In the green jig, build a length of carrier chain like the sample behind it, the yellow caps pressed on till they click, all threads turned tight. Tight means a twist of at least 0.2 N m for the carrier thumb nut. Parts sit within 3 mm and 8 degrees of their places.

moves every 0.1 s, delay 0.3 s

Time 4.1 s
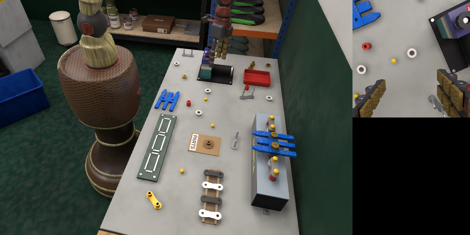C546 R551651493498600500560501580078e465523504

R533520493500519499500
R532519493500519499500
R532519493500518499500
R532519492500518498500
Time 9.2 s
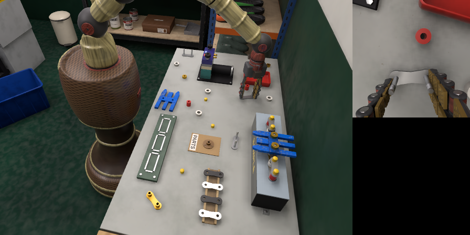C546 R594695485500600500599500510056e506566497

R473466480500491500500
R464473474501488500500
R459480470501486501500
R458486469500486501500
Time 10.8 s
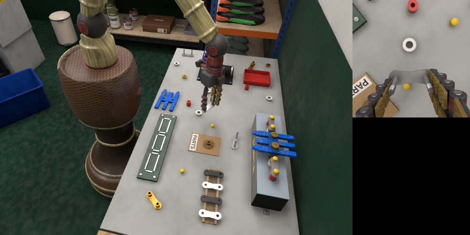C546 R538676444501600501571499570056e469533479

R456500470499485501500
R456502470499486501500
R456506471500486501500
R459509471499486500500
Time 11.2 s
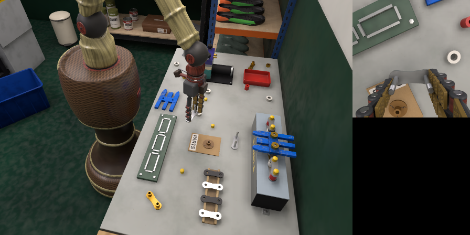C546 R519676431501600500554499584056e460530474

R462512474499487500500
R467512478499489501500
R477508484499492501500
R486504491499495501500
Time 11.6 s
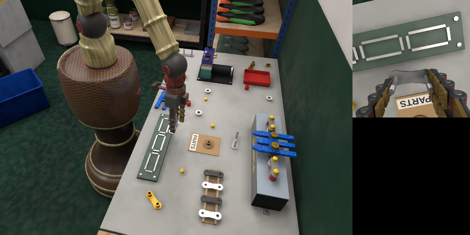C546 R501679418501600501534499594056e452530467

R494500496
R498499500
hold
hold
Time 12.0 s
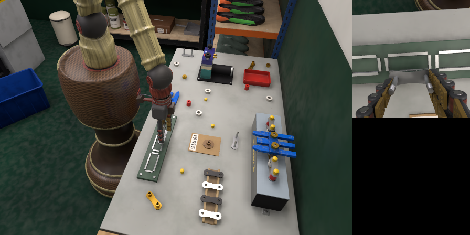C546 R490683410500600501522499598056e449532462

hold
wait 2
R500498502
hold
hold
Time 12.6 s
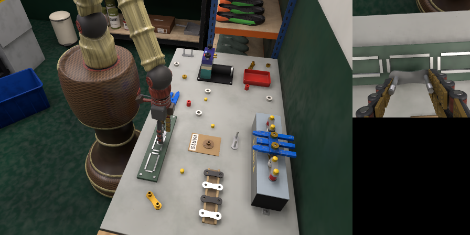C546 R490683410500600500522500598056e449532462

hold
R495501502
R491504503
R490507503
R492508503
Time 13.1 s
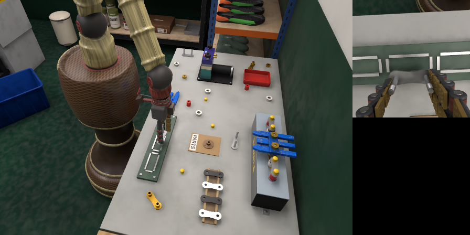C546 R490683410500600500522500598056e449532462

R495510503
R498509502
R499508501
R499505501
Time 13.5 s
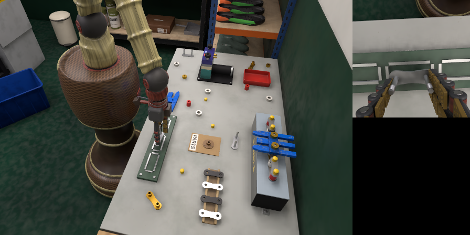C546 R487687411500600500522500598056e449533461

R499502501
hold
hold
R500500501499500500511
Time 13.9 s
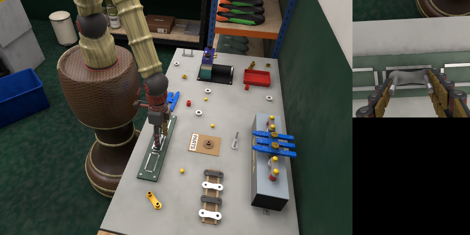C546 R486691411500600500522500598056e450535459

hold
hold
hold
hold
R499498501
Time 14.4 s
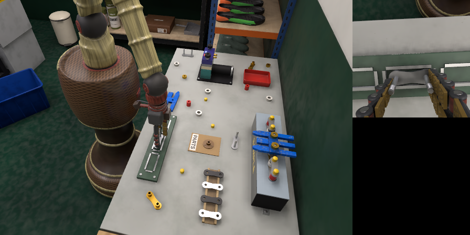C546 R487691411500600500522500598056e450536459

hold
hold
hold
hold
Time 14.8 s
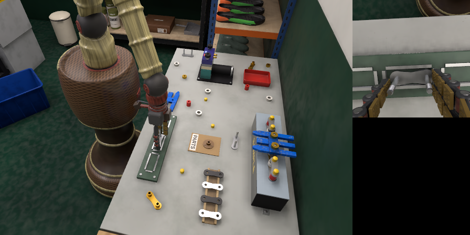C546 R487691411500600500522500598067e450536459

R499490501
R499481501
R500468501
R502461502500500500511
R512465501
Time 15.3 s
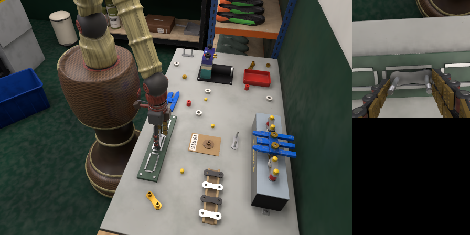C546 R487690411500600500522500598067e450535459

R523478502
R537490502501501500500
R547497502501502500500
R551499502
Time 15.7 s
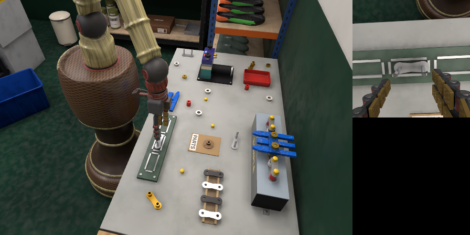C546 R489676411500600499522501598067e446528466

R550499503500501499500
R550497503500502499500
R550498504500502499500
R552499503
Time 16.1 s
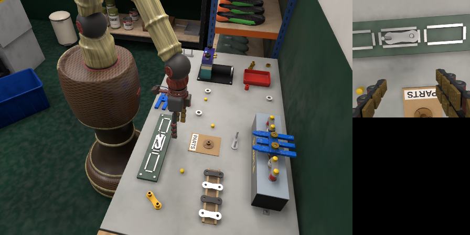C546 R507675412499600500524500597078e455531465

R552499503500502499500
R551498503
R550498503500502499500
R550498503
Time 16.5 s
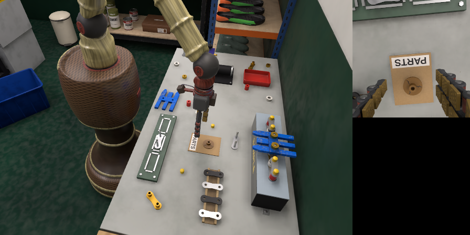C546 R529674413499600500526500597078e467538464

R548500503499501499500
R540505502499501499500
R530510502
R515512502
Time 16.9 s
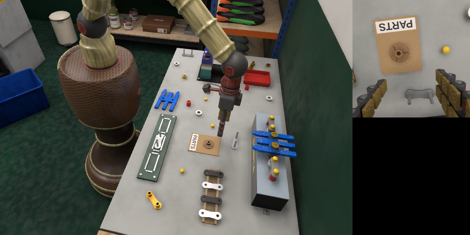C546 R552675414499600501529500596078e480547463

R505510501500501498500
R499505501
R498500501500500499500
hold
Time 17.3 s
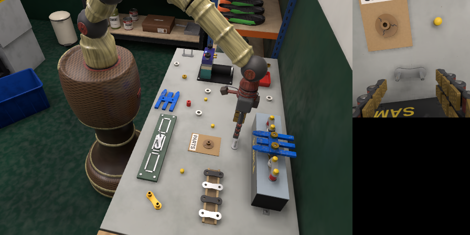C546 R566679414499600500530500596078e488556463

hold
R503502498
R506507496
R505516497
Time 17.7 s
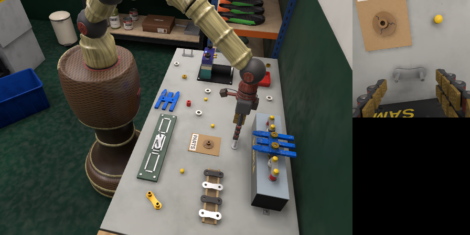C546 R566681415500600500530500595078e488557462

R502522498
R500522500
R499519501
R499513501
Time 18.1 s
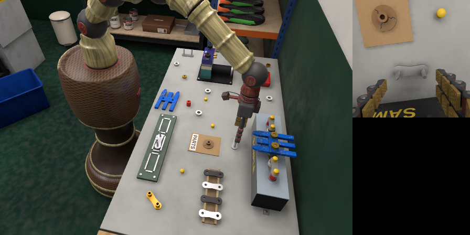C546 R568684413500600500530500595078e490561461

R499508501
R500502501
hold
hold
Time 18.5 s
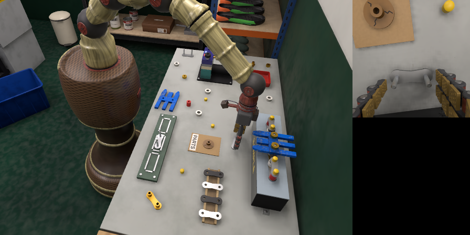C546 R568694413500600501530499595078e493566459

R499497501500500500460
R499498501500500500460
R499498501500500500460
hold
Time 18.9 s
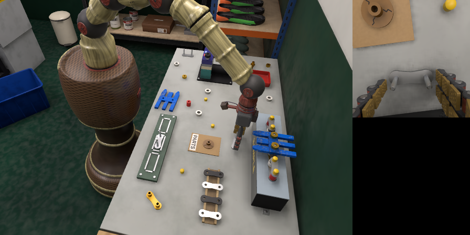C546 R568695413500600500530500595078e493567459

R499498501499500500460
R499498501499500500460
R499498501500500500460
R499498501500500500490
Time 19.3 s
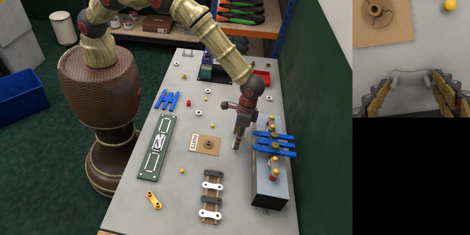C546 R568695413500600500530500595066e493567459

R499498501500500500490
R499498501500500500490
hold
hold
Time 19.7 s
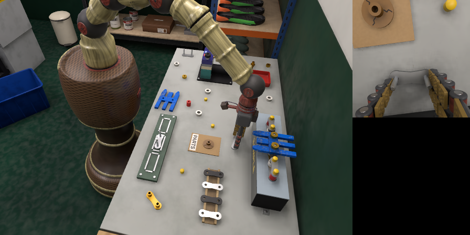C546 R568695413500600500530500595056e493567459

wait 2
R499489501
R499478501
R500461501
R498453502
R491457504
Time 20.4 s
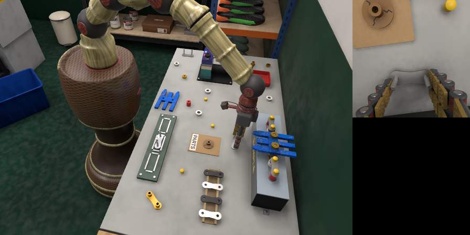C546 R568694413500600500530500595056e493567459

R480471507
R466486511500499500500
R454497515500498500500
R448501517
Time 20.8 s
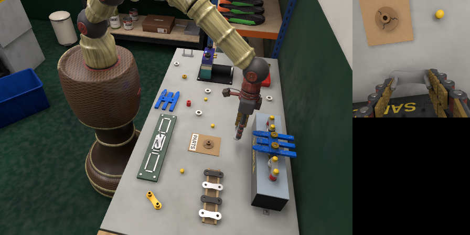C546 R567677413500600500530500595056e488556462

R446499518500498501500
R446498518501498501500
R447499518501498501500
R447500517500498501500
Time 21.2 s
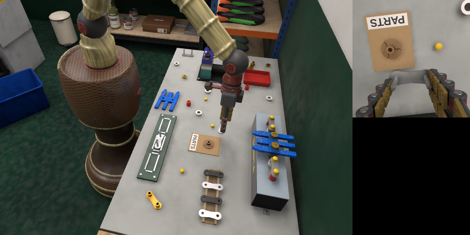C546 R549675418501600500528500596056e477544466

R447501517500498501500
R447505517500498501500
R448510516500498501500
R453515515
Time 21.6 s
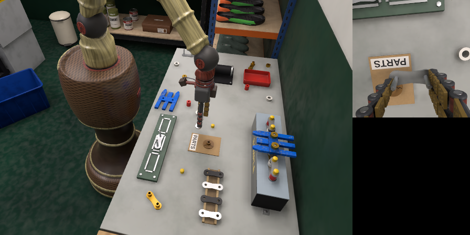C546 R526675426501600500525500597056e464533471

R459515514500499501500
R470511511
R481506507500499501500
R492502503
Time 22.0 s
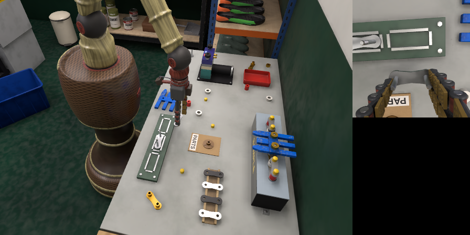C546 R505680432501600500523500597056e454529474

hold
hold
hold
R494500502
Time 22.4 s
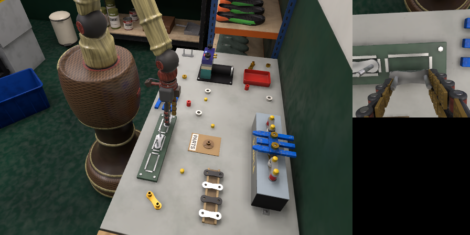C546 R496684435500600500521500598056e451528474

R490503502
R489506502
R492508501
R495509501500501500500
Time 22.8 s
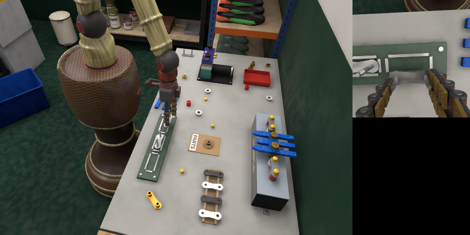C546 R495684435499600500521500598056e451528474

R498508501
R499507501
R499505502
R499502502
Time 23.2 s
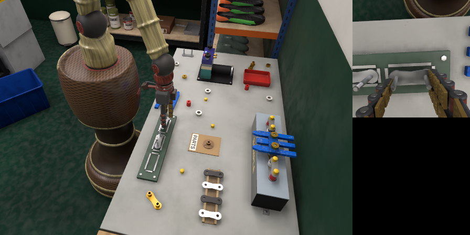C546 R492688435500600500522500598056e452530473

hold
R499500502
hold
R499500502500500500511
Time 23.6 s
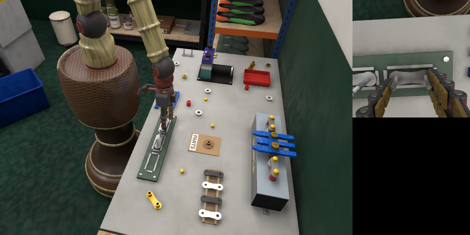C546 R492691435500600500522500597056e453531471

hold
hold
hold
hold
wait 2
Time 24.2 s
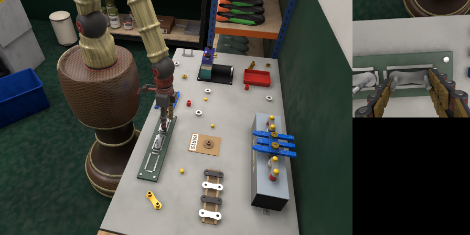C546 R492691435500600500522500597060e453532471

hold
R499489501
R499479501500500500511
R500469504500499500500
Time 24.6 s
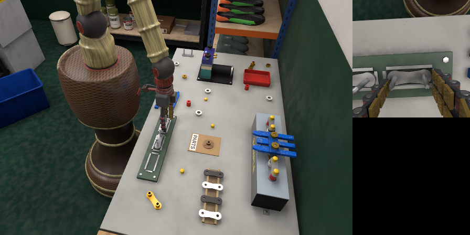C546 R492691435500600500522500597067e453532471

R501466510500497500500
R504475523500493500500
R506490538500490500500
R509500549500487500500
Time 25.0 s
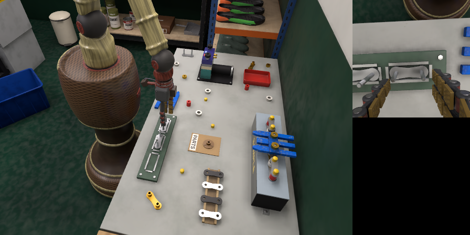C546 R492682436500600500521500598067e449527475

R510502554500484500500
R509501556501483500500
R510500557501484500500
R510499557501484499500
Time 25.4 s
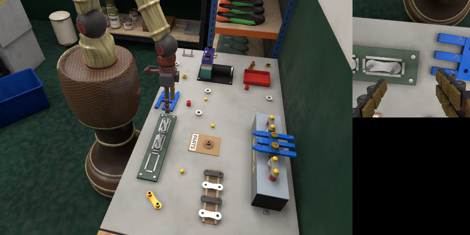C546 R495678453500600499505501600078e446522485

R510499557501484499500
R510499556502484500500
R510499556502483500500
R510500556502483500500
